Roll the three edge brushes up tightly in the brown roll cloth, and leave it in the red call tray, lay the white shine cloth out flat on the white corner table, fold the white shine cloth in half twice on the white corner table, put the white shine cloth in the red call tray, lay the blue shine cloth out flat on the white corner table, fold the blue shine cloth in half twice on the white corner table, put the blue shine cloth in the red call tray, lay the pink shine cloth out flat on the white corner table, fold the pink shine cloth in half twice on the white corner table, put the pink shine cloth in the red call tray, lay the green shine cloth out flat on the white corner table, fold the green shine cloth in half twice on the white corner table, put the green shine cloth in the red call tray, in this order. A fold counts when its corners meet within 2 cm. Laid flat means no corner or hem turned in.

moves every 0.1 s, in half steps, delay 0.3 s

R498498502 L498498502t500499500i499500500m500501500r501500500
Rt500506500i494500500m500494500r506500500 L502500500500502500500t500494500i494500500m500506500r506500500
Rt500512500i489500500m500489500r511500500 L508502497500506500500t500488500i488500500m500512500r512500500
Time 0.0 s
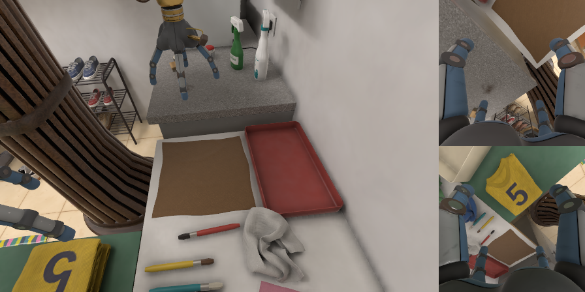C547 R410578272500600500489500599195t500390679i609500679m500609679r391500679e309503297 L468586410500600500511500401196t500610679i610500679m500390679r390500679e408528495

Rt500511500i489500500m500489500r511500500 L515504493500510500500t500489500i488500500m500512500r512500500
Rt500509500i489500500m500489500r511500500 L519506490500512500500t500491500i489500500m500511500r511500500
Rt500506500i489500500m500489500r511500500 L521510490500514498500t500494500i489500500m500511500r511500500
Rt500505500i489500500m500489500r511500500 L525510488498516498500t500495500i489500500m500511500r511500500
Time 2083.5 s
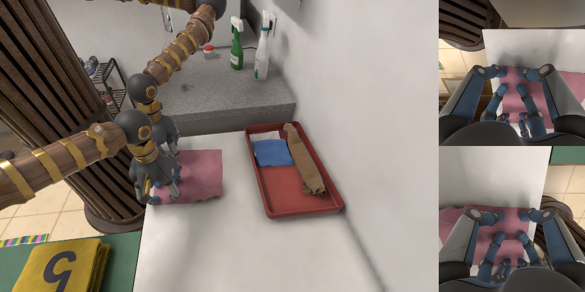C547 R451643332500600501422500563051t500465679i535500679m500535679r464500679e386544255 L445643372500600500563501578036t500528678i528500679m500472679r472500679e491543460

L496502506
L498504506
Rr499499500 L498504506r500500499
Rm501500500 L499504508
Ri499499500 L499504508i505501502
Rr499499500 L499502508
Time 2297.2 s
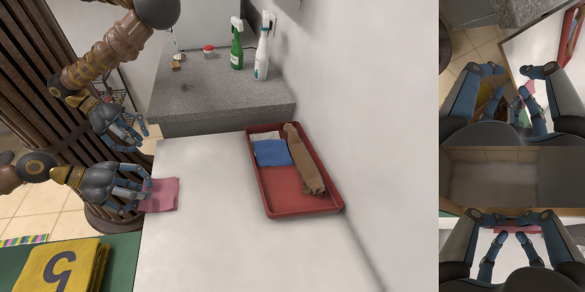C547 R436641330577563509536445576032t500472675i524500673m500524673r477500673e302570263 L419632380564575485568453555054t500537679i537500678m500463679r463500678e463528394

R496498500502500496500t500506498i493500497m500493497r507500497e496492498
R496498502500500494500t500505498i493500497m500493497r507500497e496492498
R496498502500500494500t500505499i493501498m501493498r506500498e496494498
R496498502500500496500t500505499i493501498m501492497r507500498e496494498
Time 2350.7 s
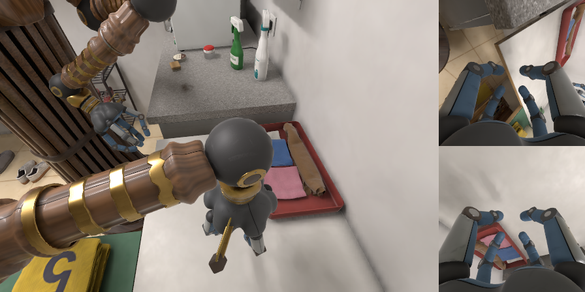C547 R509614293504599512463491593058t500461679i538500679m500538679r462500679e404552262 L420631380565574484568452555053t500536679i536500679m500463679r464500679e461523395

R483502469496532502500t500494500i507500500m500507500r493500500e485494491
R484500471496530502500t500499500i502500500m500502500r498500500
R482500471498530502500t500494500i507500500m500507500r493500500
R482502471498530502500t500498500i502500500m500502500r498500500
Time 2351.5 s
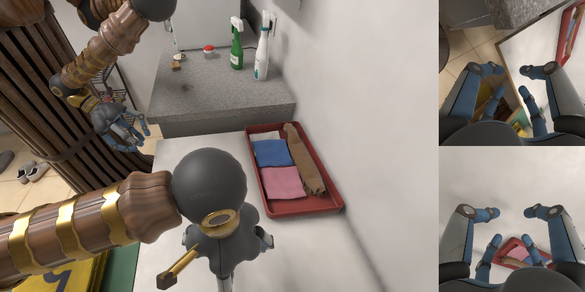C547 R502616279506600506511494599078t500451679i549500679m500549679r451500679e394552257 L420631380565574484568452555053t500536679i536500679m500463679r464500679e461523395

R484500471498532502500t500493500i507500500m500507500r493500500e490496495
R484504471498532502500t500498500i501500500m500501500r499500500
R486502471500534502500t500493500i506500500m500506500r494500500
R484502471500534502500t500499500i501500500m500501500r498500500
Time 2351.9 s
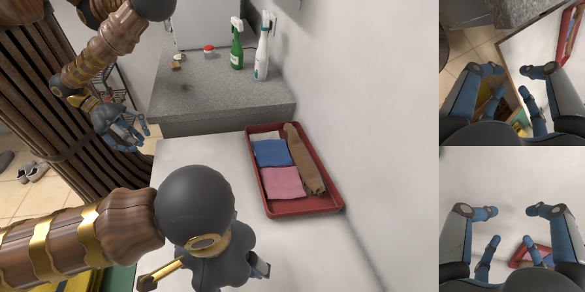C547 R499616272506600503535495594088t500446679i554500679m500554679r446500679e391551255 L420631380565574484568452555053t500536679i536500679m500463679r464500679e461523395

R484504471500532504500t500494500i507500500m500507500r493500500
R486504473500532504500t500499500i502500500m500502500r498500500
R486502473498534502500t500493500i507500500m500507500r493500500e496502498
R486502473498534502500t500498500i502500500m500502500r498500500e496498498
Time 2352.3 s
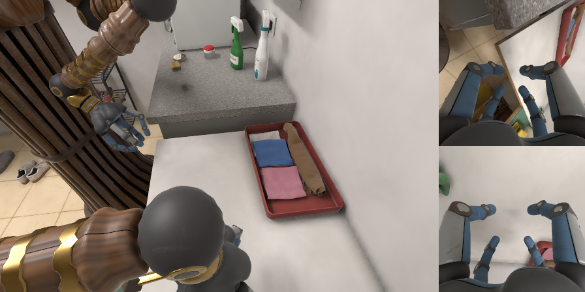C547 R496618265505600502557496582097t500441679i558500679m500558680r441500680e388552254 L420631380565574484568452555053t500536679i536500679m500463679r464500679e461523395

R484502471500534502500t500493500i507500500m500507500r493500500e496502498
R484504471500534502500t500499500i502500500m500502500r498500500e496506498
R484504471498532502500t500494500i507500500m500507500r493500500e498502498
R486504473498532502500t500498500i502500500m500502500r498500500e496500498
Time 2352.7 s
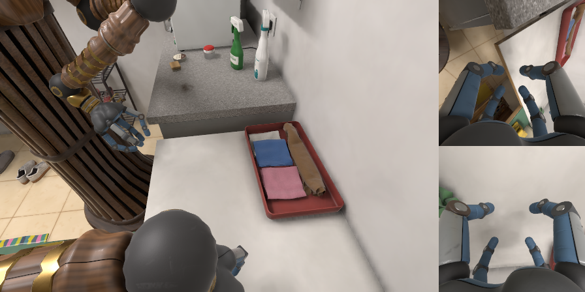C547 R493619258503600501577497564108t500436679i563500679m500563680r436500680e386552253 L420631380565574483568452555053t500536679i536500679m500463679r464500679e461523395

R486500473500534502500t500493500i507500500m500507500r493500500
R484500473500534502500t500498499i502500499m500502499r498500499
R484502471500532502500t500493499i507500499m500507499r493500499
R486504473500530502500t500490500i511500500m500511500r489500500
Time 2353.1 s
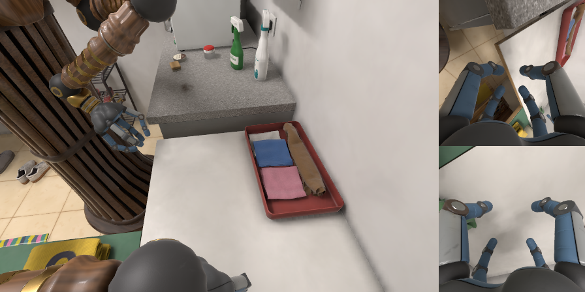C547 R490620251502600500591499542117t500431679i568500679m500568680r431500680e384552252 L420631380565574484568452555053t500536679i536500679m500463679r464500679e461523395

R491502485500520502500t500487500i513500500m500513500r487500500
hold
Rt500496500
hold
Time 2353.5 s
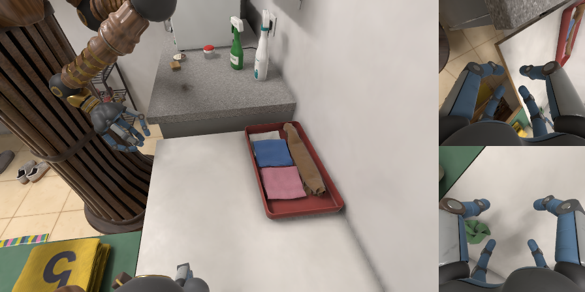C547 R486621245500600500598500519137t500421679i578500679m500578679r422500679e382553251 L420631380565574484568452555053t500536679i536500679m500463679r464500679e461523395

hold
R498498500t500494500i506500500m500506500r494500500
R498500498502500500500t500490500i511500500m500511500r489500500
R496504498506500500500
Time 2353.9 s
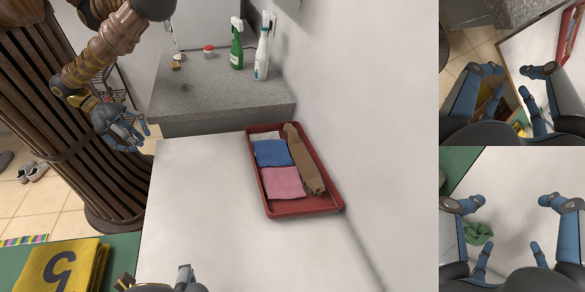C547 R486621245500600500598500518149t500415679i584500679m500584679r416500679e382553252 L420631380565574484568452555053t500536679i536500679m500463679r464500679e461523395

R496504498506498502500
R496506498506498502500
R496506498508500501500
R494508496508500501500
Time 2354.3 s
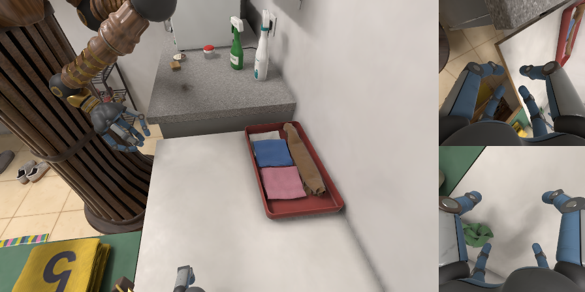C547 R486622244499600503598500519169t500406679i594500679m500594679r406500679e382555252 L420631380565574484568452555053t500536679i536500679m500463679r464500679e461523395

R496508496508500501500
R496508496506500502500
R498508496504500500500
R498508498504500500500
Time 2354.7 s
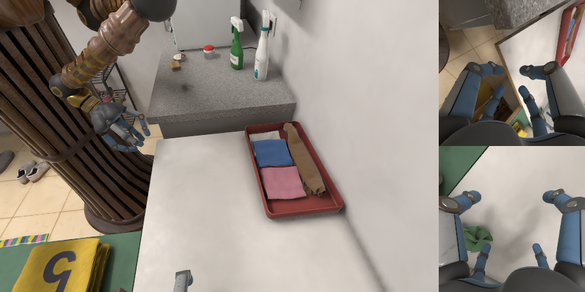C547 R485625243498599510598500519170t500405679i595500679m500595679r405500679e383557252 L420631380565574484568452555053t500536679i536500679m500463679r464500679e461523395

R498510498e512504505
R498512498e508500503
R498514498e508508503
R498518498e510518505
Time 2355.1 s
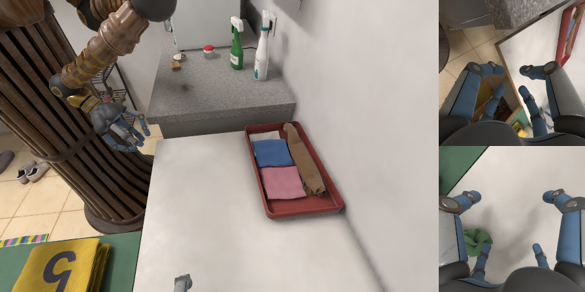C547 R485627242497599513598500519170t500405679i595500679m500595679r405500679e384558253 L420631380565574484568452555053t500536679i536500679m500463679r464500679e461523395

R500518498e510512505
R500516500
R498510500
R498504502
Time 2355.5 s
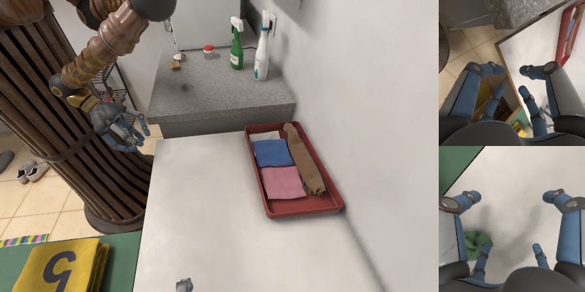C547 R485632241497599513598500519170t500405679i595500679m500595679r405500679e384560253 L420631380565574483568452555053t500536679i536500679m500463679r464500679e461523395

R498500502500500500500
hold
hold
R500500500
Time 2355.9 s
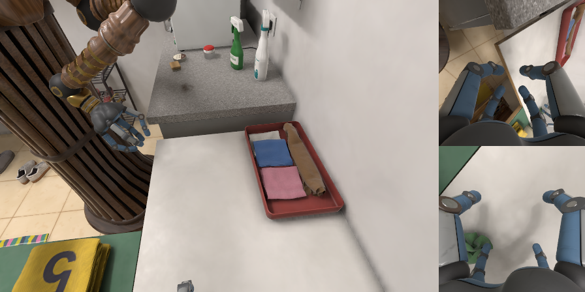C547 R485633240497599513598500519170t500405679i595500679m500595679r405500679e384561253 L420631380565574484568452555053t500536679i536500679m500463679r464500679e461523395

R502504498
R504508496
R504510496
R504510496500500500500
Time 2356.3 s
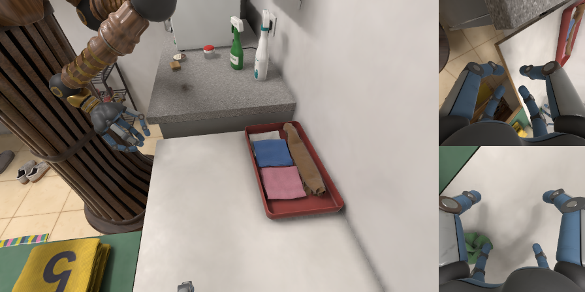C547 R485634240497599513598500519170t500405679i595500679m500595679r405500679e385561253 L420631380565574484568452555053t500536679i536500679m500463679r464500679e461523395

R502508496
R500506498
R498506500
R498506502
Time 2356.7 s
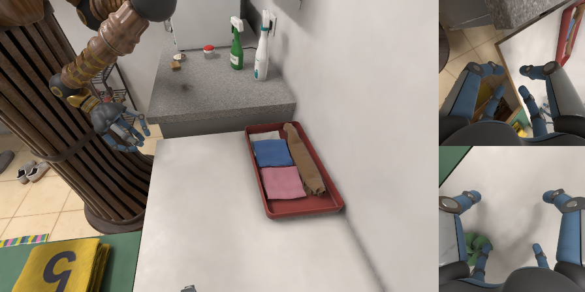C547 R486637238497599514598500519170t500405679i595500679m500595679r405500679e387563254 L420631380565574484568452555053t500536679i536500679m500463679r464500679e461523395

R498504500
R500504500
R500504502
R498502504
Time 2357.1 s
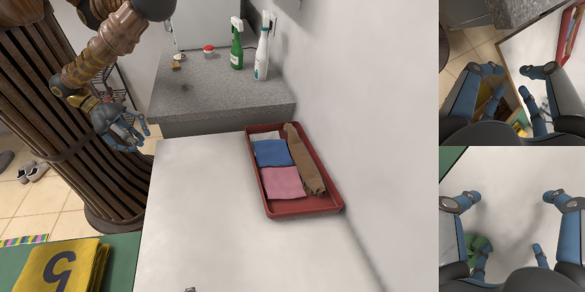C547 R486639238497599513598500519170t500405679i595500679m500595679r405500679e387564254 L420631380565574484568452555053t500536679i536500679m500463679r464500679e461523395

R498502504
hold
hold
Rr501501500
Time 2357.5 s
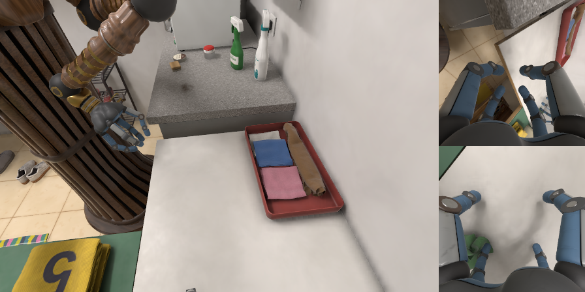C547 R487640238497599513598500519170t500405679i595500679m500595679r405500679e387564255 L420631380565574484568452555053t500536679i536500679m500463679r464500679e461523395

R498500502
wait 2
R500500506
R501500508504500500500
R501500510
R501502512
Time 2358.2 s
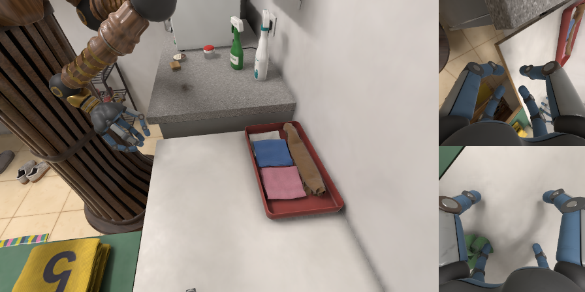C547 R487640238497599512598500519170t500405679i595500679m500595679r405500679e387564255 L420631380565574484568452555053t500536679i536500679m500463679r464500679e461523395

R501502516
R501502518504500502500r503501501
R503502518
R503502518504500500500
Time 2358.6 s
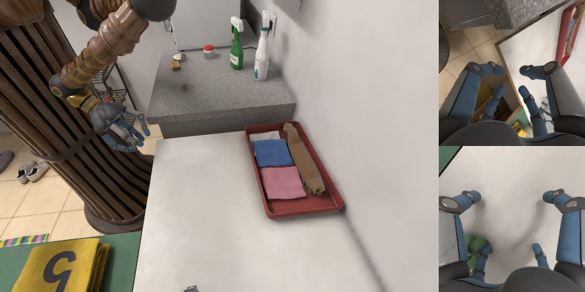C547 R487640240498599513598500519170t500405679i595500679m500595679r403500678e387565255 L420631380565574484568452555053t500536679i536500679m500463679r464500679e461523395

R504502522r504501502e506500504
R504502524r505501502e510502505
R504502524e513508507
R504502526r506501501e513508507
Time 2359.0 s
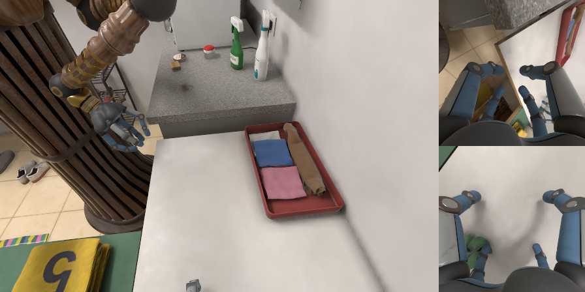C547 R488640243498599513598500519170t500405679i595500679m500595679r403500678e387564255 L420631380565574484568452555053t500536679i536500679m500463679r464500679e461523395

R504502528
R504502528r506501501
R504502530
R506502530
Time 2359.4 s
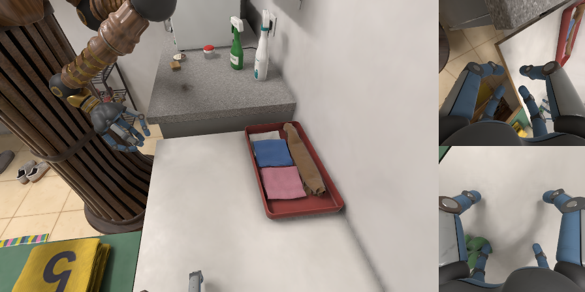C547 R489640247498599513598500519170t500405679i595500679m500595679r405500679e387565255 L420631380565574484568452555053t500536679i536500679m500463679r464500679e461523395

R506502530
R505502532
R503502532
R503502532r503500501
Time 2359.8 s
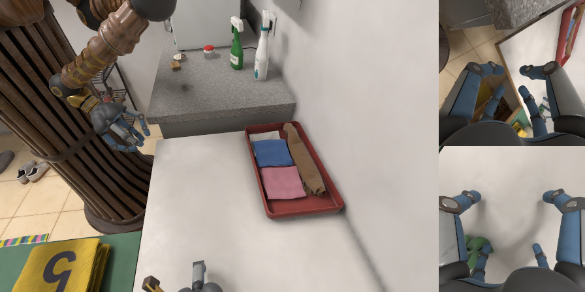C547 R491640253498599513598500519170t500405679i595500679m500595679r406500679e388565255 L420631380565574484568452555053t500536679i536500679m500463679r464500679e461523395

R502502530e512502505
R502502530
R503502532
R501502534
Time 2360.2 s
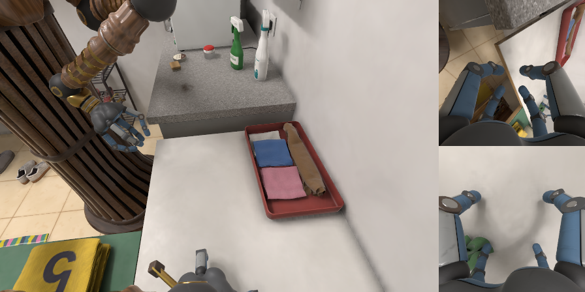C547 R492640259498599513598500519170t500405679i595500679m500595679r406500679e389565256 L420631380565574484568452555053t500536679i536500679m500463679r464500679e461523395

R499502534
R499500536
R499500538r502501501
R499502540
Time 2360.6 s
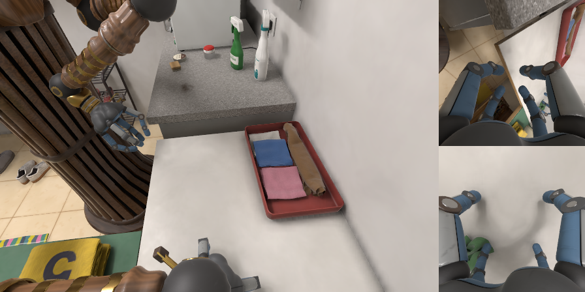C547 R492640265498599513598499519170t500405679i595500679m500595679r406500679e389566256 L420631380565574484568452555053t500536679i536500679m500463679r464500679e461523395

R499502540e510504505
R499500540
R499500538r503500500
R499500536r503500500
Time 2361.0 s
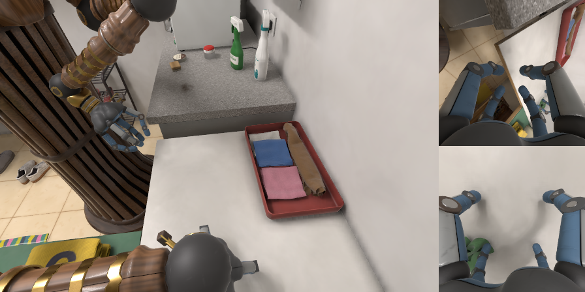C547 R492640273498599513598499519170t500405679i595500679m500595679r405500679e390567256 L420631380565574484568452555053t500536679i536500679m500463679r464500679e461523395

R499500534
R499500534
R498500530
R500500524r501500500
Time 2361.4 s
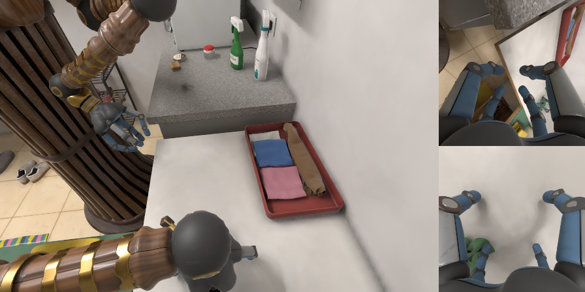C547 R493640280498599514598499519170t500405679i595500679m500595679r406500679e390567257 L420631380565574484568452555053t500536679i536500679m500463679r464500679e461523395

R500500520
R499500516
R499500510
hold
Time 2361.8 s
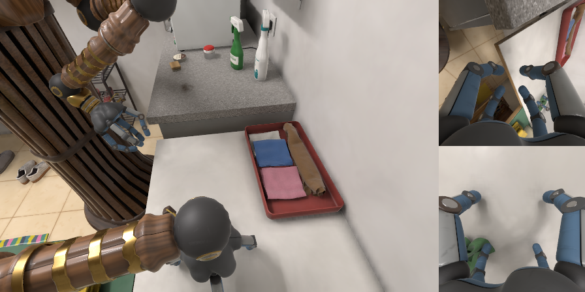C547 R493640285498599514598499519170t500405679i595500679m500595679r406500679e391568257 L420631380565574484568452555053t500536679i536500679m500463679r464500679e461523395

Rr501500501
hold
R496500504
R495502508
R493502515e504500502
R492502521
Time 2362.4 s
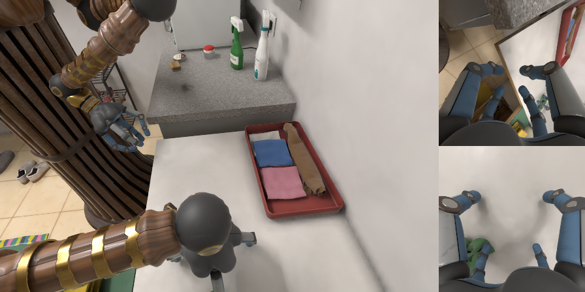C547 R493639286498599514598499519170t500405679i595500679m500595679r405500679e392568257 L420631380565574484568452555053t500536679i536500679m500463679r464500679e461523395

R488502525
R488502529
R486502531
R487502533r503499500
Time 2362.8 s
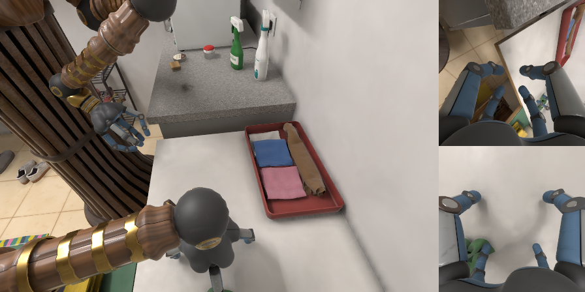C547 R492640289498599514598499519170t500405679i595500679m500595679r404500679e391568257 L420631380565574484568452555053t500536679i536500679m500463679r464500679e461523395

R485504537
R485504537r504499500
R485502537
R487502537r504500501e506504504
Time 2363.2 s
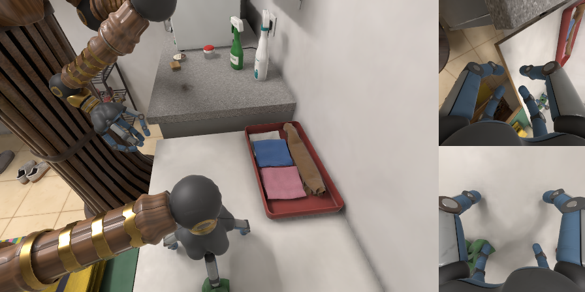C547 R489640295498599513598499519170t500405679i595500679m500595679r404500679e390569257 L420631380565574484568452555053t500536679i536500679m500463679r464500679e461523395

R487502535
R487502535504500502500r504500502
R487502535
R487502535
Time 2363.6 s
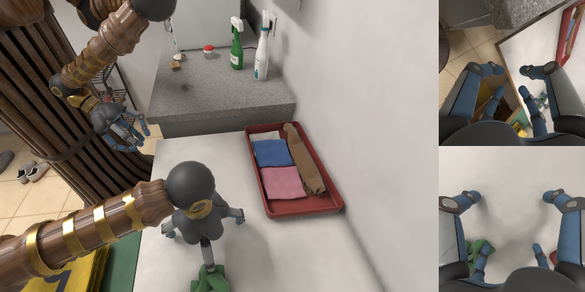C547 R486640303498599513598499519170t500405679i595500679m500595679r405500678e390569257 L420631380565574484568452555053t500536679i536500679m500463679r464500679e461523395

R487502535
R487502535
R487502535
R487502535
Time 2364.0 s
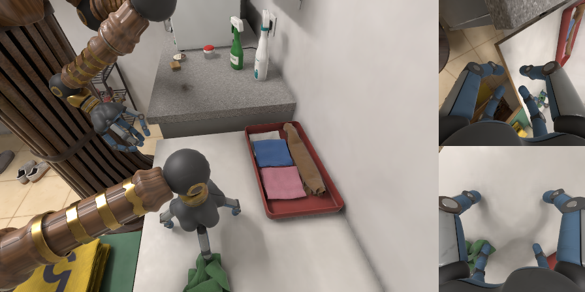C547 R484640309498599513598500519170t500405679i595500679m500595679r405500679e390570257 L420631380565574484568452555053t500536679i536500679m500463679r464500679e461523395

R487502537e508504505
R487502537r504500501
R489502535
R491502535
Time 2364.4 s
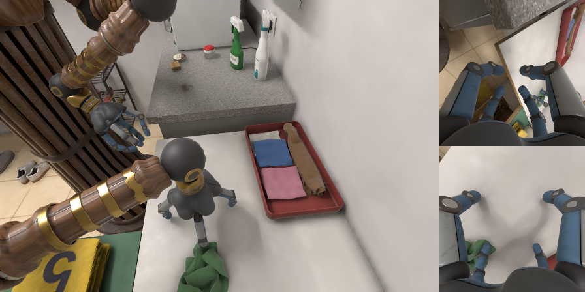C547 R481640316498599513598500519170t500405679i595500679m500595679r405500679e391571258 L420631380565574484568452555053t500536679i536500679m500463679r464500679e461523395

R491502537
R491502537
R493502537
R495502537
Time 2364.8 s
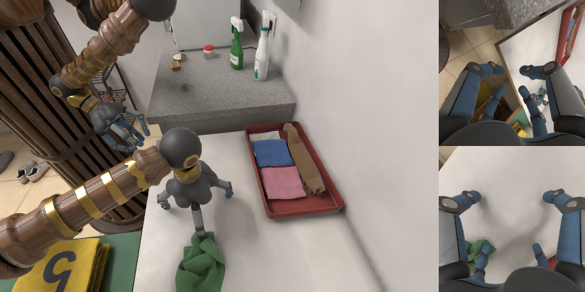C547 R479640323498599513598500519170t500405679i595500679m500595679r405500679e393571259 L420631380565574484568452555053t500536679i536500679m500463679r464500679e461523395

R497502538r505500501
R499502538
R501502538e519506513
R501502538e519504513
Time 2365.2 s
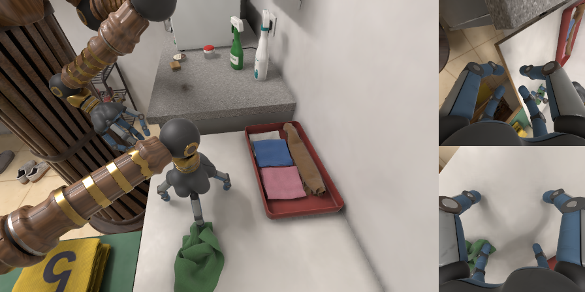C547 R478640330498599513598500519170t500405679i595500679m500595679r405500679e396572261 L420631380565574484568452555053t500536679i536500679m500463679r464500679e461523395

R501502536e517508513
R503502538r503501500e519508515
R505502538
R507502538
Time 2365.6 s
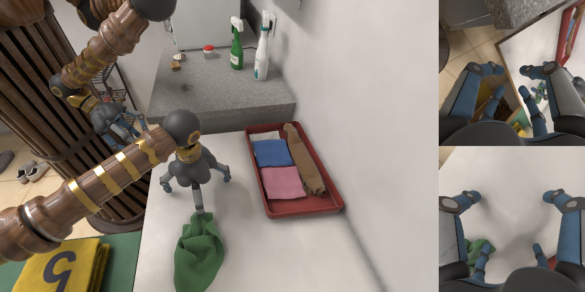C547 R478640338497599513598500519170t500405679i595500679m500595679r406499679e400572263 L420631380565574484568452555053t500536679i536500679m500463679r464500679e461523395

R507500538r502501501
R507500536
R507500536r501501501
R507502534
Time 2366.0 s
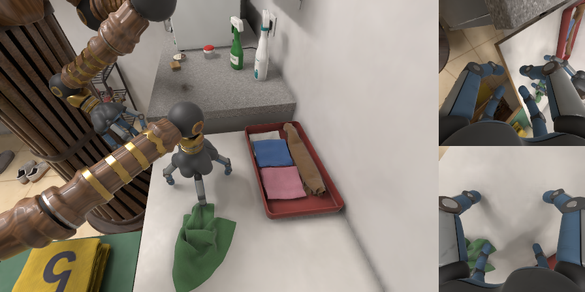C547 R480640345497599513598500519170t500405679i595500679m500595679r407500679e405573267 L420631380565574484568452555053t500536679i536500679m500463679r464500679e461523395

R507502532
R507502534
R509502533e522502518
R513500535
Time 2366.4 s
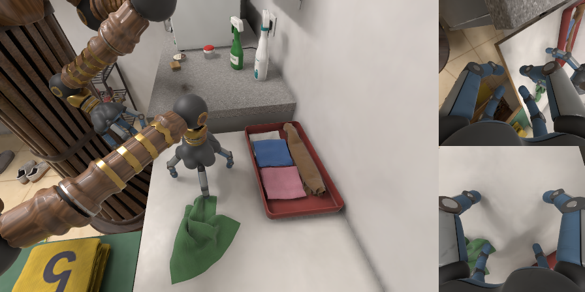C547 R481640352497599513598500519170t500405679i595500679m500595679r405500679e410573270 L420631380565574484568452555053t500536679i536500679m500463679r464500679e461523395

R513500535
R515502535r502501500
R515502533
R515500533
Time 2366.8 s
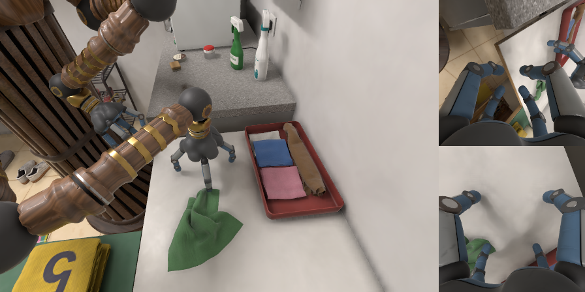C547 R484640359497599514598500519170t500405679i595500679m500595679r406500679e415573275 L420631380565574484568452555053t500536679i536500679m500463679r464500679e461523395

R515500531502500500500
R514500527r501500501
R512500523e515500515
R508500519e513500513
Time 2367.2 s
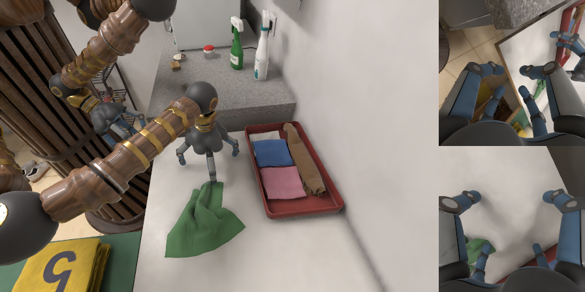C547 R487640365497599514598500519170t500405679i595500679m500595679r406500679e420573280 L420631380565574484568452555053t500536679i536500679m500463679r464500679e461523395

R505500514e507502507
R503500508
hold
hold
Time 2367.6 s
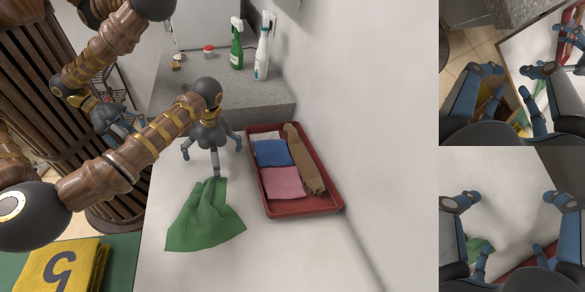C547 R490640369497599513598500519170t500405679i595500679m500595679r405500679e423572282 L420631380565574484568452555053t500536679i536500679m500463679r464500679e461523395

R498496504t500503500i497500500m500498500r503501500
R498490504t500509500i491500500m500492500r508500500
R500484502t500512500i487500500m500488500r511500500
R500480500i487500500m500488500r511500500
R498480502t500506500i487500500m500488500r511500500
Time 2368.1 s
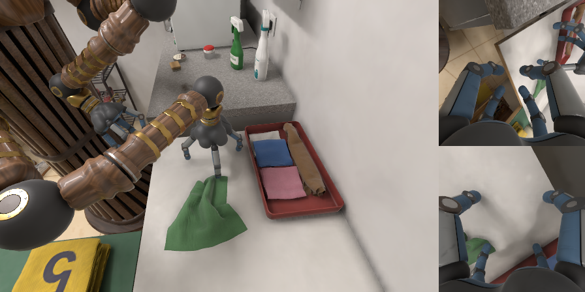C547 R490639370497599514598500519167t500407679i593500679m500594679r407500679e423572282 L420631380565574484568452555053t500536679i536500679m500463679r464500679e461523395

R498480502t500504500i487500500m500488500r511500500
R500480498500502500500t500505500i487500500m500488500r511500500
R501482490498506500500t500507500i488500500m500488500r511500500
R502482480496508500500t500508500i488500500m500488500r512500500
